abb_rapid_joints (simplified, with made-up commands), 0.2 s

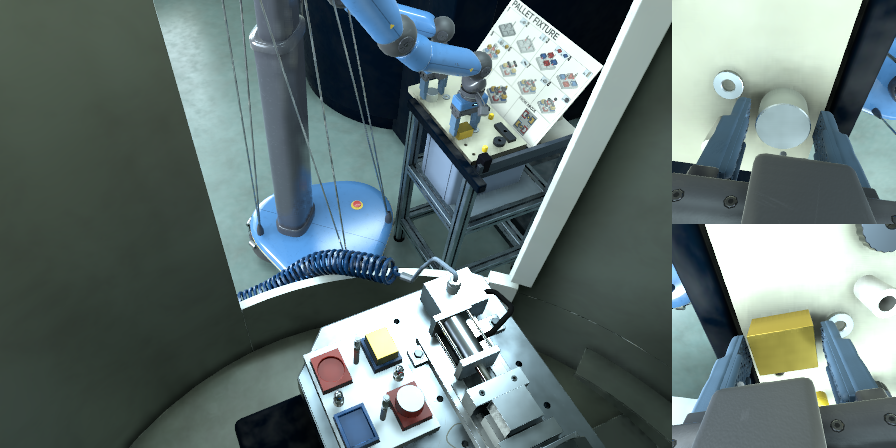R joints -45 28 38 0 -66 -87, 421 122 182, 0 0 -100, 74 67 0, 62. L joints 14 -19 96 0 -76 -62, 290 267 183, 0 0 -100, -74 -67 0, 56. Torso joints 806. Base. Camera 464 -1188 1252, -21 60 -78, 94 33 0
T_ROB_R: MoveAbsJ [-44.8,28.4,37.5,-0.1,-65.9,-87.4], v10, fine, tool0;
T_ROB_R: g_MoveTo 61.7;
T_ROB_L: MoveAbsJ [13.8,-19.3,96.0,0.1,-76.4,-61.9], v10, fine, tool0;
T_ROB_L: g_MoveTo 55.9;
Set_torso [806.0];
Set_base [0.0,0.0,0.0];

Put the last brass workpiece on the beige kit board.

T_ROB_R: MoveAbsJ [-44.6,25.4,45.8,-0.1,-71.2,-87.6], v200, fine, tool0;
T_ROB_L: MoveAbsJ [12.7,-20.6,102.1,0.1,-81.3,-61.0], v150, fine, tool0;
